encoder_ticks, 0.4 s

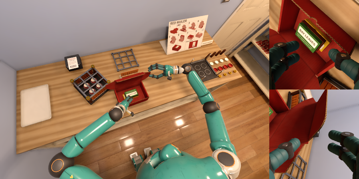R joints 62 46 -25 69 118 -61 -46, 632 -122 264, 31 92 -26, 29 17 94, 45, tips 0 -32 146, 12 31 147, -12 30 146. L joints 83 64 -69 115 73 -54 18, 507 84 156, 42 -43 -80, -41 70 -59, 47, tips 0 32 146, 12 -31 146, -12 -32 147. Torso joints 482. Base. Camera 266 184 974, 36 -20 -91, -33 -94 8
2758,2573,1761,2838,3395,1357,1530,45,0,-32,146,12,31,147,-12,30,146,2987,2776,1258,3357,2882,1439,2255,47,0,32,146,12,-31,146,-12,-32,147,482,0,0,2048

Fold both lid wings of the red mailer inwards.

2825,2592,1750,2738,3374,1208,1214,47,0,-33,146,12,32,147,-12,32,147,2973,2887,1269,3334,3021,1526,1749,47,0,32,146,12,-32,146,-12,-32,147,482,0,0,2048
